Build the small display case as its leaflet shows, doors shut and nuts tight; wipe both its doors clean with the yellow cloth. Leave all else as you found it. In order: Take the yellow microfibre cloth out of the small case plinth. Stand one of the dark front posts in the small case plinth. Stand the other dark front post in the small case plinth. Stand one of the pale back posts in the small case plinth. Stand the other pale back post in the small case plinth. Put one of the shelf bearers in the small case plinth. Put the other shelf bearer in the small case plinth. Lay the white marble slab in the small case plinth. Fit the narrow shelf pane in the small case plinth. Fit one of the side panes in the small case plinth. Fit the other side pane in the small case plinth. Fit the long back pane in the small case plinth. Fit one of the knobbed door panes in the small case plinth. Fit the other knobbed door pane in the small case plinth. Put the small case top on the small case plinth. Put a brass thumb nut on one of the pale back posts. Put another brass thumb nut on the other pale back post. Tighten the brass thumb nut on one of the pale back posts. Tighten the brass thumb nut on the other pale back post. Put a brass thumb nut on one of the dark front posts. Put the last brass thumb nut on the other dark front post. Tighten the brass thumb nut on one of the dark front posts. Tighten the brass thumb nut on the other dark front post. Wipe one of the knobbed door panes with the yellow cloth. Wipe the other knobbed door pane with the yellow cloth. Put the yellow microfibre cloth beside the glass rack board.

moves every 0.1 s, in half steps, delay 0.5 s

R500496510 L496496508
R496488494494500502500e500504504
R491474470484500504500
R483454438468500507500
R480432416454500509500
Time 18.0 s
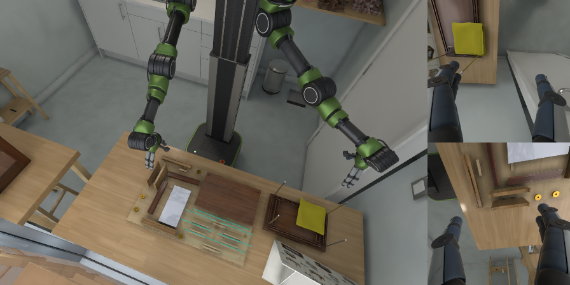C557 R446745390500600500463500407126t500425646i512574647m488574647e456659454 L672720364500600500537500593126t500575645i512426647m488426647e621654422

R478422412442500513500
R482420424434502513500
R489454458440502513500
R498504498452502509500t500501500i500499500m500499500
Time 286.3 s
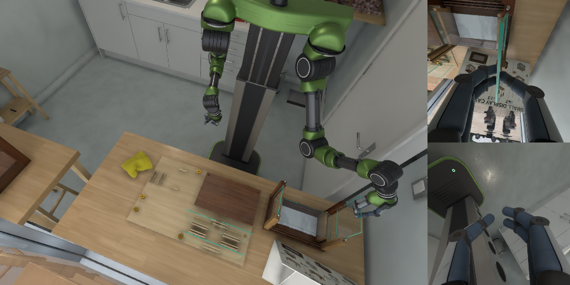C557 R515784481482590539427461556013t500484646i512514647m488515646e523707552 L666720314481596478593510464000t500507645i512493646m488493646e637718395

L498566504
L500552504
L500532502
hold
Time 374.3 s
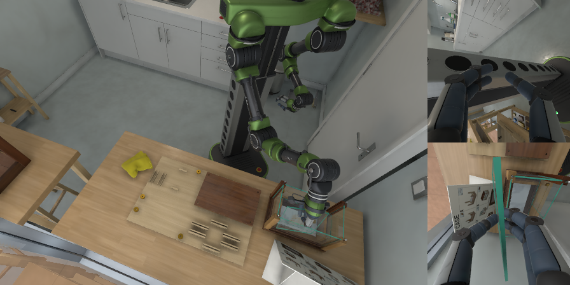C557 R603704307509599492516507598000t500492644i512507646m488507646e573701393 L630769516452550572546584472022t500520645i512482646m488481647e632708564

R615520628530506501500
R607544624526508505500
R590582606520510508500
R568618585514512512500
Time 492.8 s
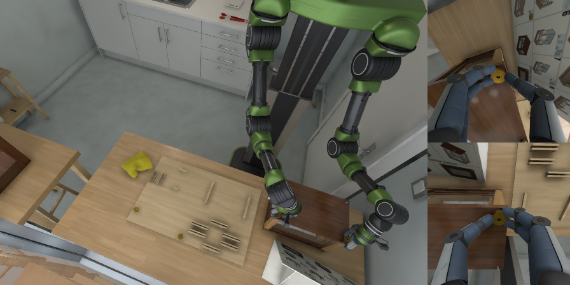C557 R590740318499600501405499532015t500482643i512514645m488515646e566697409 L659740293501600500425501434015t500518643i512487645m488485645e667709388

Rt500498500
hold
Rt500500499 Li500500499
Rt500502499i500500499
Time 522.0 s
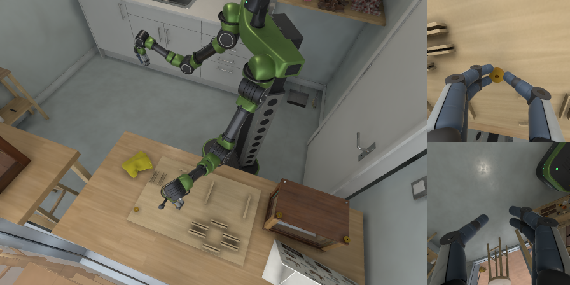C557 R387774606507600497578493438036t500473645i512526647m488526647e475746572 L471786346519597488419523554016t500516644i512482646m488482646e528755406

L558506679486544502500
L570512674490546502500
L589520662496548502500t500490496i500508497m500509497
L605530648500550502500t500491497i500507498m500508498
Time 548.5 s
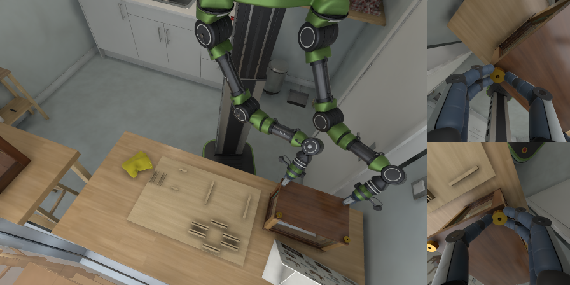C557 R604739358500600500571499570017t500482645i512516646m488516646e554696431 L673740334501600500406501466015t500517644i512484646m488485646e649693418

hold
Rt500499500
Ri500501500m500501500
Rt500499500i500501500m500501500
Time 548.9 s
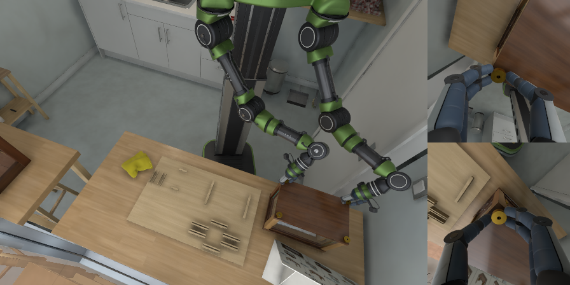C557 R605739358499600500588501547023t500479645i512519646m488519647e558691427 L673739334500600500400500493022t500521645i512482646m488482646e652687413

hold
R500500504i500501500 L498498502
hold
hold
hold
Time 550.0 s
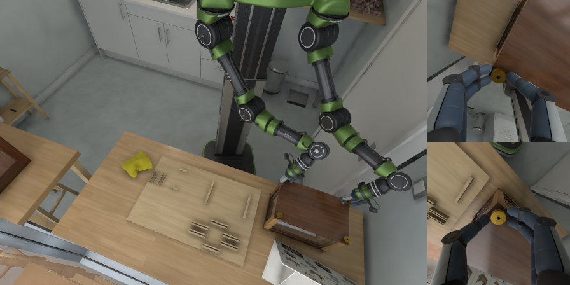C557 R605739358499600500588501547029t500476645i512523646m488523647e558691426 L673739334500600500400500494024t500521644i512480646m488480646e652686412

R496496502498374500500 L494496504498374500500
R496498502498372500500 L496496502498372500500
R496498500498372498500 L496498502498372500500
R496498500498378498500t500504500i500496500m500495500 L496498500496378500500t500500502i500502501m500502501
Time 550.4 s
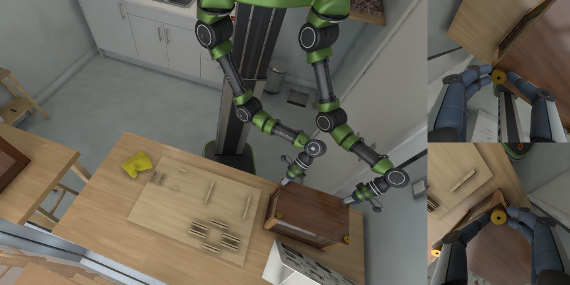C557 R605740358500600501569499572029t500476645i512523646m488523647e555694429 L674739333500600501407501464024t500521644i512480646m488480646e651690416

R496496500498404498500t500505500m500494500 L496498502496404500500t500499502i500503501m500503501
R496496500498438498500i500495500 L496496502496438500500i500504501
R498498502498474498500t500504500i500495500m500496500 L498496502498474500500t500496500m500503500
R498500502500506498500t500504498i500498499m500496498 L498498502500506498500t500498499i500502499m500502499
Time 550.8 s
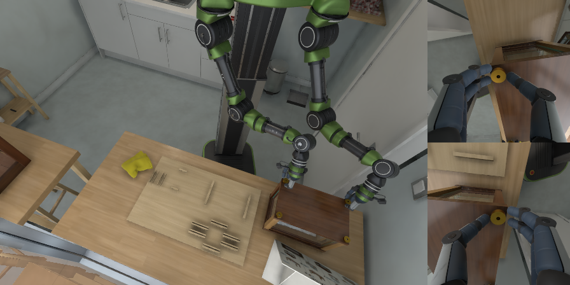C557 R605739358499600501506499600030t500476645i512523646m488523647e548702435 L674739334500600501453501412024t500521644i512480646m488480646e645699424

R498500502500548500500t500510496i500494498m500491497 L498498502500548498500t500492497i500506497m500506498
R498500502500586500500t500513495i500492497m500490496 L498498502500586498500t500490496i500509496m500509497
R498498502500612500500 L498498502500612500500t500488495i500510496m500509496
R498498504498624500500t500513495i500492497m500489496 L498496502500624500500t500486494i500511496m500511496
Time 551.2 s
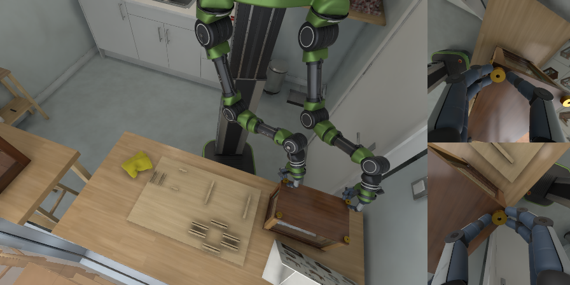C557 R605739358499600500456500590021t500480646i512518646m488518647e542705437 L673739334499600500502500400021t500521646i512482647m488482647e640704429

R500496502498628500500t500515494i500491497m500488496 L498496502500628502500t500484493i500513495m500512495
R500496502498630502500t500516493i500490496m500487495 L498496500500628502500t500483493i500514495m500513495
R500496502498630502500m500488495 L500496500500628502500m500514495
R500496502498624502500t500512495i500493497m500491496 L500494500500624502500t500487495i500511496m500511496
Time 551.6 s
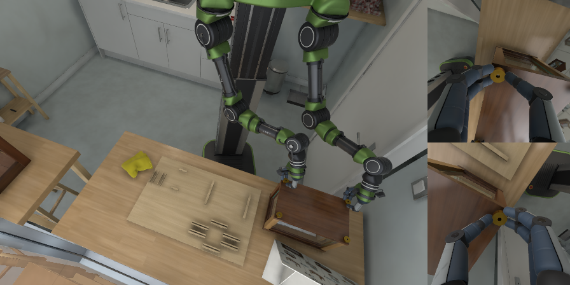C557 R604740358500600501482499598017t500482645i512516646m488516646e543705437 L673739334501600500475501403017t500518644i512484646m488484646e641703428

R500496502498596502500t500504499i500498499m500497499 L500494500500598502500t500496499i500503499m500504499
R500496502500564502500t500499500i500501500m500501500 L498494500500564502500t500501500i500499500m500499500
R500496502500526502500t500498500i500502500m500502500 L498496500500526502500t500502500i500497500m500498500
R500496502500494500500t500497500i500503500m500503500 L498496502500494502500t500502500i500496500m500496500
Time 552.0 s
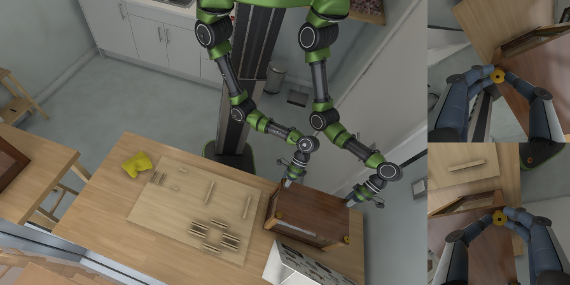C557 R604740358501600501550499586016t500483644i512516645m488516646e550700433 L673740334501600501418501443015t500517644i512484646m488484646e647697421

R498498502502452500500i500503500m500504500 L498496502500452500500
R498498504502416500500t500498500m500503500 L498496504500414500500t500501499
R496498504500388500500 L498498504500388500500
R496498504498378500500i500502500m500503500 L496496506500376500500
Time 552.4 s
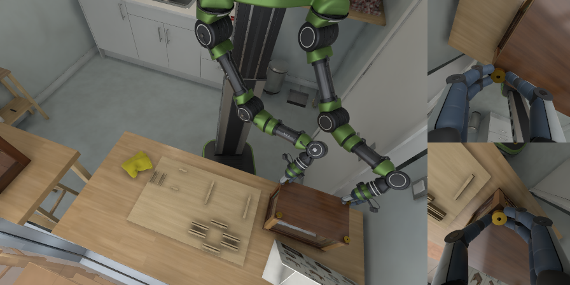C557 R604739358500600499586500551019t500480645i512517646m488516646e557692428 L673739334500600500400500490019t500519645i512484646m488483646e651688413

R496498502498374500500i500502501 L496496504498374500500i500498500m500499500
R496498502498372500500t500499501i500502501 L494498502498374500500t500500501
R496498500498372498500 L496498502498372500500m500499500
R496498500498378498500t500503500i500497500m500497500 L496498502498378500500t500500502i500503501m500503501
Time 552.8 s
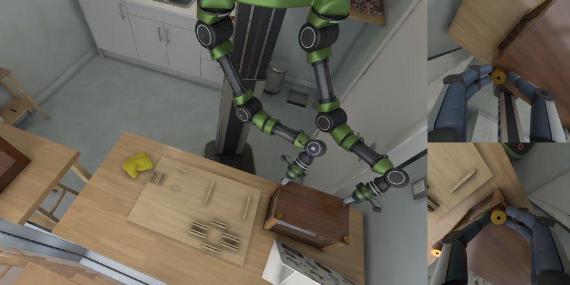C557 R605739358500600501569499572025t500478645i512520646m488520646e556694429 L674739333500600500407500464024t500521644i512480646m488480646e651690416

R496496500498404498500t500505500i500495500 L496496500498404500500t500498501
R496496500498438498500t500505500m500496501 L496496500498438498500t500497500i500504500m500504500
R498498502498474498500t500504500i500496500m500496500 L498496500498474498500t500495500i500504500m500503500
R498498502500506500500t500500499i500497500m500496500 L498498502498506498500t500495498i500505498m500505498
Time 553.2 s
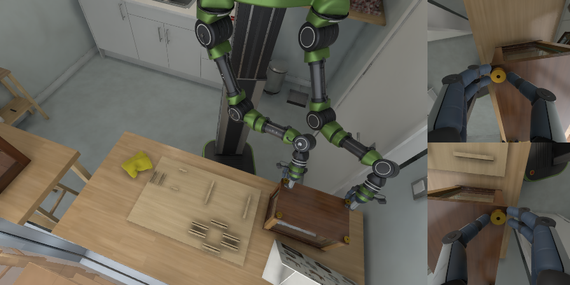C557 R605739358499600501506499600029t500477645i512522646m488522646e548702435 L674739334500600501453501412025t500522644i512479646m488479646e645699424

R498500504500548500500t500505498i500497499m500497499 L498498504500548500500t500489495i500510496m500510496
R498498504500586500500t500512495i500492497m500493497 L498500504500586500500t500484492i500515494m500514494
R498498502500612500500t500518493i500488496m500489496 L498498502500612500500t500485493i500513495m500512495
R500498502500624500500t500518493i500489496m500489496 L498496502500624500500t500483493i500514495m500514495
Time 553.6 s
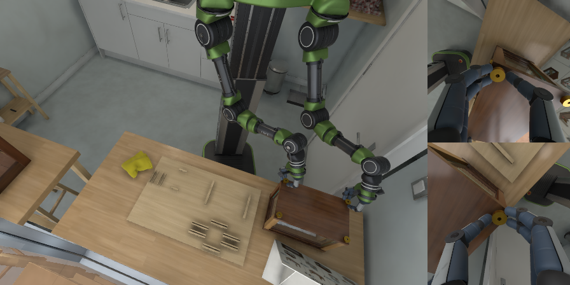C557 R604739358500600500456500590021t500481646i512518646m488519647e542706437 L673739334500600500501500400021t500520645i512481647m488482647e640703428

R500498502498628500500t500518493i500488496m500489496 L498496502498628502500t500482492i500515494m500515494
R500496504498630502500i500488495 L500496502498630502500t500481492
R500496504498630502500t500516493 L500496502500630502500i500515494m500516494
R500496502498624502500t500512495i500491497m500492497 L500496502500624502500t500486494i500511496m500512496
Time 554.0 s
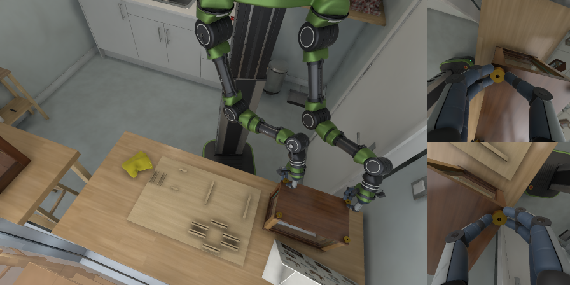C557 R604739358500600501482499598017t500482645i512516646m488517646e543705437 L673739334500600501475501403016t500517644i512484646m488484646e641703428

R500496502498598502500t500504499i500497499m500497499 L500494502500596502500t500495498i500504499m500504499
R500496502498566502500t500499500i500501500m500501500 L498494500500564502500t500501500i500499500m500499500
Rt500498500i500502500m500502500 L498496500500534502500t500502500i500497500m500498500
Rt500498500i500504500m500504500 L498496500t500502500i500496500m500496500
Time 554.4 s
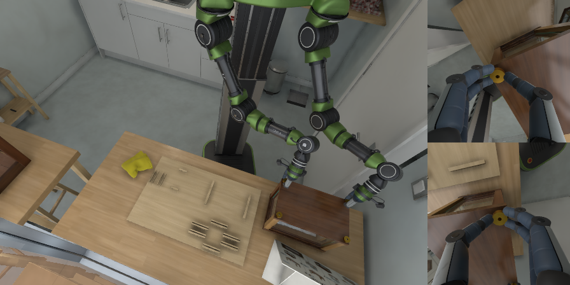C557 R604740358500600501550499587016t500483644i512515646m488516646e550700433 L673739334501600500418501443015t500517644i512484646m488484646e647697422

Rt500498500
R498498502500502500500
Rt500499499
Rt500499500i500502500m500501500
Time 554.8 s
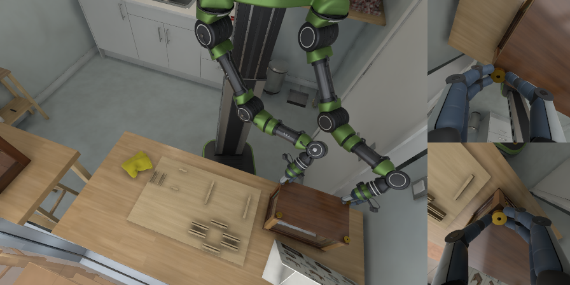C557 R604739358500600500586500551019t500481645i512516646m488517646e557692428 L673739334500600500400500490019t500519644i512483646m488483646e651688414

Ri500502500m500502500
R498498502500496500500t500499501i500502501m500502501 L498498504500496500500
R498498502500488500500t500499501 L498498504500488500500
R498498502500464500500i500501500 L498498504500464500500
R498498504502430500500t500499500i500501500 L498498504500430500500
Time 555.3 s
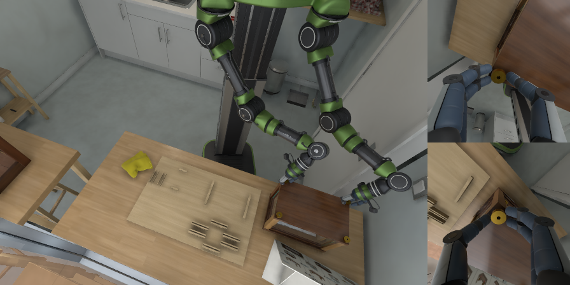C557 R605739358500600500588501547026t500478645i512520646m488521646e558691427 L673739333500600500400500494024t500521644i512480646m488480646e652687412

R496498504502400500500 L498498504500400500500
R496498504500382500500 L496498504500382500500
R494498504498374500500 L496496504498374500500
R496498502498372498500 L496496502498372500500
R496498502498372498500 L496496502498372500500
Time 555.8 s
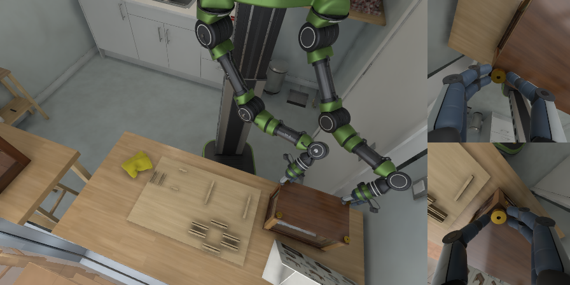C557 R605739358500600500585501553029t500477646i512522647m488523647e557692427 L673739334500600500401500488024t500521644i512480646m488480646e652688413

R496498500498372498500 L496498502498372500500
R496498500498390498500t500505500i500495500m500495500 L496498500498390500500t500498502i500503501m500503501
R498498500498420498500 L496496500496420498500
R498496500498458498500t500505500i500495500m500495500 L498496500498458498500t500497501i500504501m500504501
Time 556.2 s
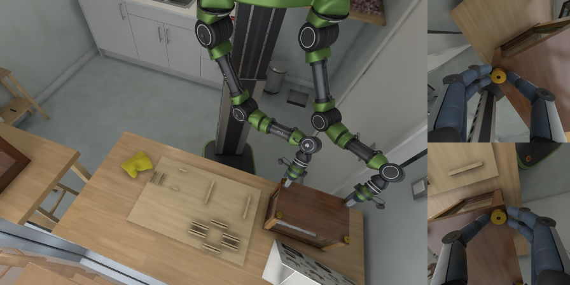C557 R605739358499600501540499591030t500476645i512523647m488523647e551700433 L674739334500600501425501434024t500521644i512480646m488480646e648696421

R498498502498490500500t500503499i500498499m500498499 L498498502498490498500t500496499i500503499m500503499
R498498502500528500500t500509496i500493497m500493497 L498498502500528500500t500488495i500509496m500509496
R498500502500568500500t500512495i500491497m500491497 L498498504500568500500t500485493i500512495m500513495
R498498502500600500500t500510496i500493498 L498498502500600500500t500487494i500510496m500510496
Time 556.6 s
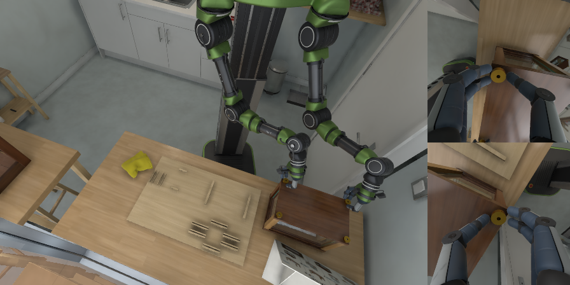C557 R604739358499600501472499596028t500477645i512522647m488522647e543705437 L673739334499600501485501401023t500521644i512480646m488480646e641703428

R498498504498618500500t500513495i500490497m500490497 L498496504500620500500t500487494i500511496m500510496
R498496504498626500500t500514494m500489496 L500496502500626500500t500486494m500511496
R498498504498628500500t500517493i500488495m500488495 L500496502498630500500t500485494i500513496m500512496
R498496502498630502500t500518492i500487495m500487495 L500496502498630502500t500483493i500514495m500512495
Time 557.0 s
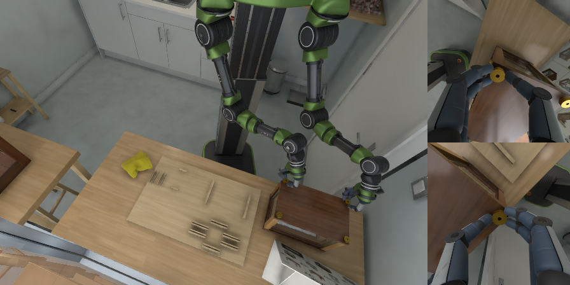C557 R605739358500600500459500591019t500481645i512517646m488517646e542706437 L673739334500600500499500400018t500518645i512483646m488483646e640704429

R500496502500630502500t500519492 L500494500498630502500m500513495
R500496502500612502500t500510497i500493498m500493498 L500494500500612502500t500491497i500507498m500506498
R500496502500582502500t500499500i500500501m500501500 L500494500500582502500t500499500i500499500m500500501
Rt500498500i500501500m500502500 Lt500501500i500498500m500498500
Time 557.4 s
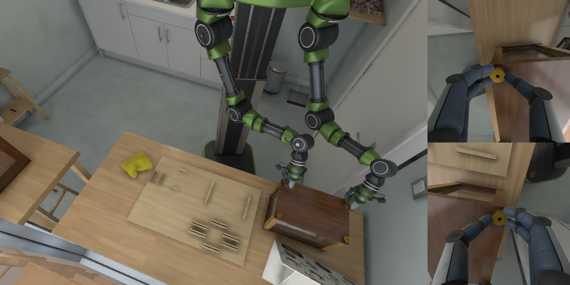C557 R604740358500600501516499599016t500482644i512516646m488516646e547702435 L673740334501600501444501417016t500517644i512484646m488484646e645700425

R500496502500512502500t500498500i500503500m500503500 L498496500500514502500t500502500i500497500m500497500
R498498502500472500500t500498500m500503500 L498496500500476502500t500502499i500497500m500497499
R498498502500432500500i500502500 L498496502500434500500i500497500
R496498504500400500500 L498496504500400500500
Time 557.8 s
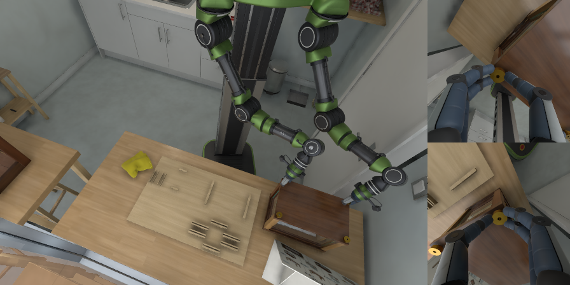C557 R604740358501600500576499565016t500482644i512516646m488515645e555694429 L673740334501600500404501473016t500518644i512484646m488485646e650691416

R496498506500382500500t500500499 L496498506500380500500
R496498506500374500500t500499500i500502500m500502500 L496496504498374500500
R496498502498372500500i500503500 L496496502498372500500
R496498500498372500500m500502500 L496496502498372500500
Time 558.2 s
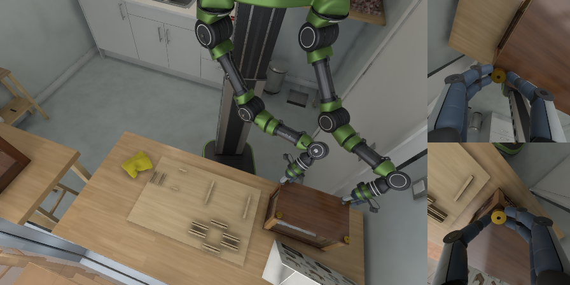C557 R605739358500600500585500553022t500479645i512519646m488518646e557692427 L673739334500600500401500488022t500521645i512482646m488481646e651688413

R496498500498372498500 L496498502498372500500t500500501i500498500m500498501
R496498500498390498500t500503501i500496501m500497501 L496498500496390500500t500498501i500504500m500503501
R498498500498420498500 L496496500496422500500t500498501m500503501
R498496500t500504500m500496500 Lt500497501m500504501
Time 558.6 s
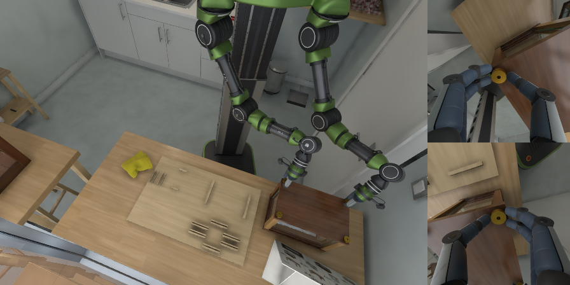C557 R605739358500600501541499591025t500478644i512520646m488520646e551700433 L674739334500600501425501434025t500522644i512480646m488480645e648697422

R498498502498490498500t500501500i500499500m500499500 L498498502498490500500t500496500i500503500m500503500
R498498502500528498500t500507498i500494498m500495499 L498500502500526498500t500498500i500501500m500503499
R498500502500568500500t500514495i500488496m500489497 L498500504502568498500t500493497i500506498m500507497
R498498502500600500500t500519492i500485494m500486495 L498498504502600498500t500488494i500511496m500511495
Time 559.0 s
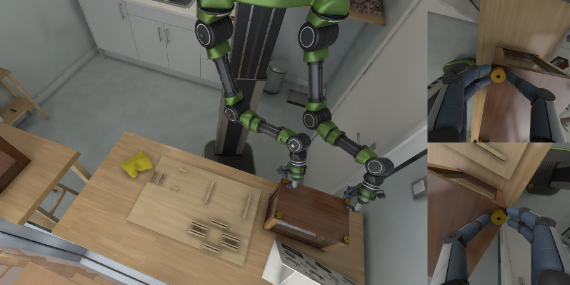C557 R605739358499600501472499596026t500478645i512521646m488521646e543705437 L674739334500600501485501401025t500521645i512479646m488480646e641703428

R498498502500618500500t500517493i500487495m500488495 L498498502500620500500i500510496m500510496
R500498504498626500500t500515494i500488496m500489496 L498496502498626502500t500487494i500510496m500510496
R500496504498628500500i500489496 L498496502498628502500t500484493i500513495m500513495
R500496502498630502500t500514495m500490497 L498496502500628502500t500482492i500514494m500514494
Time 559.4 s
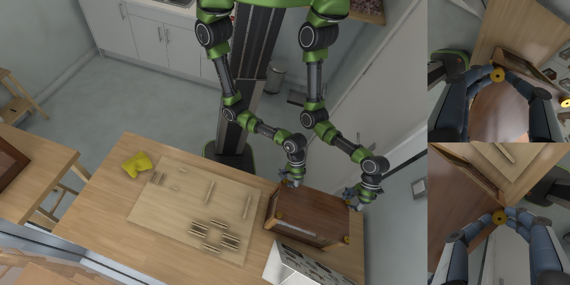C557 R605739358500600500459500591020t500481645i512518647m488518646e542706437 L673739334500600500499500400019t500519645i512482646m488482647e640704429

R500496502498630502500i500490497 L500496500500628502500t500481492i500515494m500515494
R500496502498612502500t500507498i500495499m500495499 L498494500500612502500t500490497i500508498m500508498
R500496502498582502500t500500499i500499500m500499500 L498494500500582504500t500501500i500500501m500500501
R500496502500548502500t500499500i500501500m500501500 L498494500500548502500t500501500i500498500m500498500
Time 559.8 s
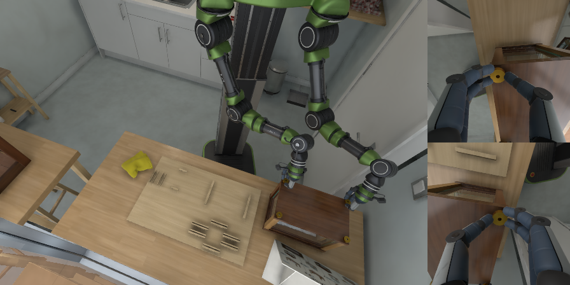C557 R604740358500600501516499599016t500483645i512516646m488516646e547702435 L673739334501600501443501418016t500517644i512484646m488484646e645700425

Rt500498500i500503500m500503500 L498496500500524502500t500502500i500497500m500497500
R498498502t500497500i500504500m500504500 L498496502t500502499
Rm500504500
hold
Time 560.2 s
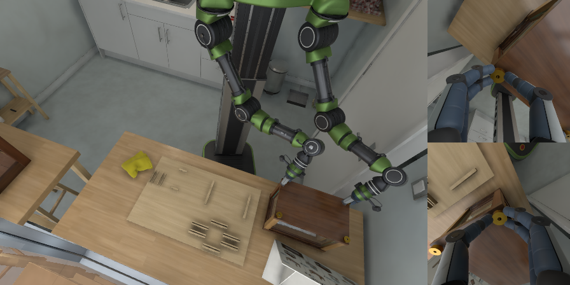C557 R604739358501600500576500565017t500482645i512516647m488516646e555695429 L673740334501600500404501473016t500517644i512485645m488484646e650690416

Ri500503500m500503500 Li500498500m500499500
Rt500499500 L498498504500498500500t500501501i500497500m500497500
R498498502500494500500m500502500 L498498504500492500500i500497500
R498498502500480500500 L498498502500478498500t500502501
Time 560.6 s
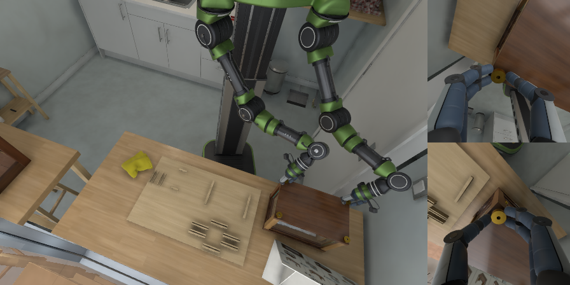C557 R605739358500600500588501548023t500479645i512519647m488518646e558691427 L673739333500600500400500494022t500521644i512482646m488481646e652687412

R498498502500446500500 L498498502500446498500t500502501i500498500m500498500
R498498504500412500500 L498498502500414498500
R496498504500388500500 L496498504500388500500t500501501
R496498504500378500500 L496496504498378500500
R496498502498374498500 L496496504498374500500
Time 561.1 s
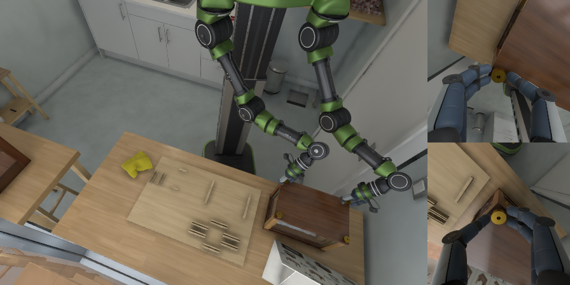C557 R605739358500600500588500548028t500477645i512522647m488522646e558691427 L673739334499600500400499494026t500522644i512479646m488479646e652687412

R496498502498372498500 L496496504498372500500
R496498500498372498500 L496498502498372500500
R496498500498378498500t500503500i500495500m500496500 L496498502498378500500t500496500i500503500m500503500
R498498500498406498500t500504500m500495500 L496498500496404500500t500495500i500504500m500504500
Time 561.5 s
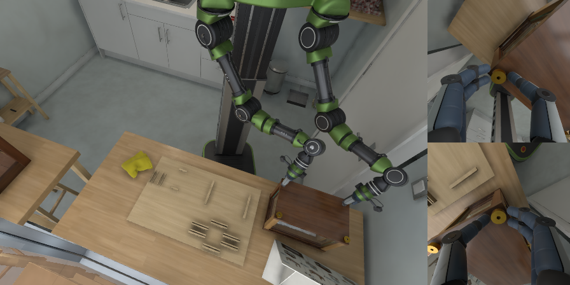C557 R605739358500600501562500578029t500476645i512523647m488523647e554697431 L674739333501600501410501456030t500524645i512477646m488477646e649693418

R496498500498438498500t500504500i500495500 L496496500496438500500t500495500m500504500
R498498502498476500500t500504500i500496500m500495500 L498496500498476500500t500495500i500504500m500504500
R498498502498506500500t500502499i500498499m500498499 L498498502500506500500i500504500m500504500
R498498502500548500500t500510496i500492497m500492497 L498498504500548498500t500499499i500499500m500499500
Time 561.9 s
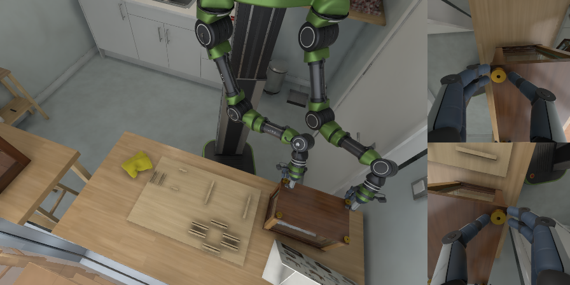C557 R605739358499600501496499600029t500476645i512523647m488523647e545704436 L674739334500600501461501408030t500524646i512477646m488477646e644701426

R498498502500586500500t500517493i500486495m500487495 L498498504500586498500t500491496i500506498m500506498
R498498502500612500500t500518492i500485494m500486495 L498498504500612500500t500482492i500512495m500512495
R498496502498624500500t500518493m500486495 L498498502500624500500t500482492i500513495m500513495
R498496502498628500500 L500496504500628502500t500481491i500513495m500513495
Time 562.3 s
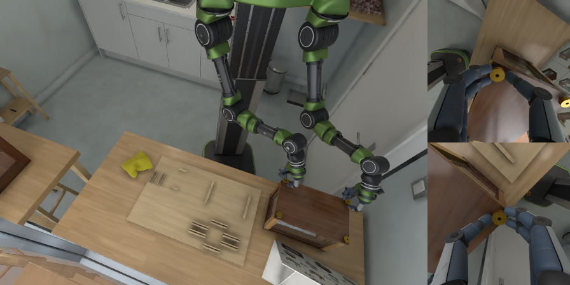C557 R605739358500600500456500590020t500480645i512518647m488518647e541706437 L673739333500600500503500400021t500519646i512481646m488481646e640704429

R498496502498628500500t500517493 L500496502498630502500i500512496
R500496502498628502500i500487495m500487495 L500496502498630502500t500481492i500513496m500514495
R500496502498622502500t500513495i500490496m500490496 L502496502498624502500t500485494i500510496m500511496
R500496502498596502500t500504499i500497499m500497499 L500494502500596502500t500495498i500503499m500504499
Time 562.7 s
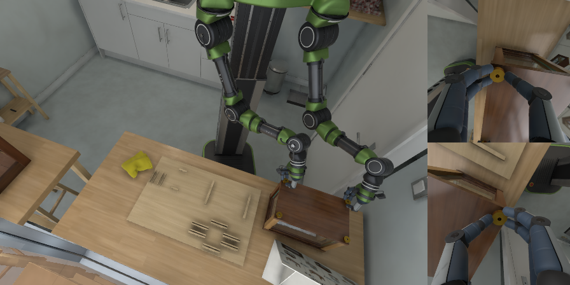C557 R604740358500600501491499600016t500482644i512515646m488516646e545704436 L673739334501600501467501406017t500517645i512483645m488483646e643702427

R500496502500564502500t500499500i500501500m500501500 L500494500500564502500t500501500i500499500m500499500
R500496502500526502500t500498500i500502500m500502500 L500496500500526502500t500502500i500497500m500498500
R500496502500494500500t500497500i500503500m500503500 L500496500500496500500t500502500i500496500m500497500
R498498502500452500500i500503500m500503500 L500496502500452500500i500498500
